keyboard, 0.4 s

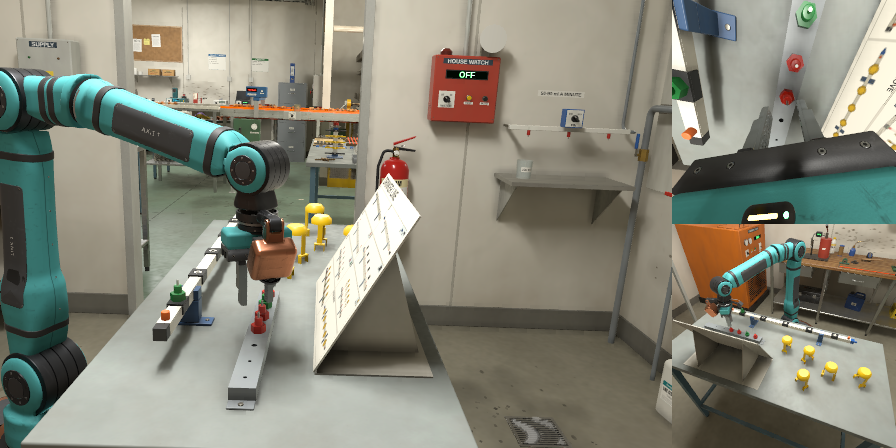R -123 356 907, -1 100 0, 90 1 43, 36. Camera 446, 1 24 97, 100 -4 0

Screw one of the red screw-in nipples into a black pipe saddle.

> d1 f3 q2
